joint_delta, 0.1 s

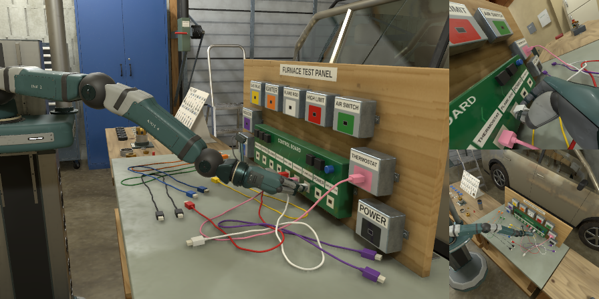R joints -56 85 41 -20 82, 520 751 64, -8 95 -30, 100 7 -5, 2, tips 15 38 123, 15 65 126, 7 44 65. Torso joints 658. Base. Camera 1357 271 395, -92 31 -24, 32 95 0

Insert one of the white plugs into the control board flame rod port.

R501441598461500512t500487502i500503500m500499504
